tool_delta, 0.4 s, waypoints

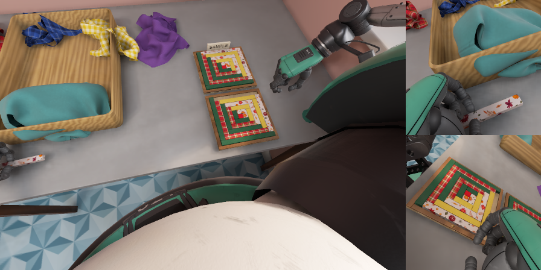R 283 431 342, 11 99 -10, -98 10 -15, 9, tips 17 30 107, 17 65 108, 6 43 74, -10 40 66, -21 39 59. L -474 475 106, 36 93 9, 30 -2 -95, 4, tips 18 -33 106, 18 -59 108, 7 -44 67, -10 -41 59, -21 -39 54. Base. Head -27 61. Camera 493, 5 92 39, 100 -6 0

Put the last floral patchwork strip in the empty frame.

R500500500500500500501t500499500i500500500m500500500r500500500l499500500 L595520494499500502496t500494497i501507497m500500497r500499497l500499498
